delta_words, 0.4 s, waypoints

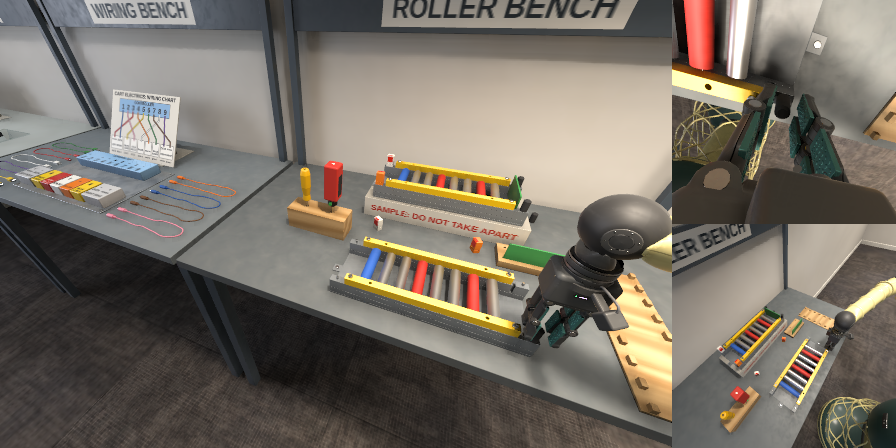R 378 453 284, 0 100 -1, 92 0 -38, 28. Base. Camera 541, 0 61 80, 100 0 0

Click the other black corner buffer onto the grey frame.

R right 50 up 31 away 35 cw 11 B500500500
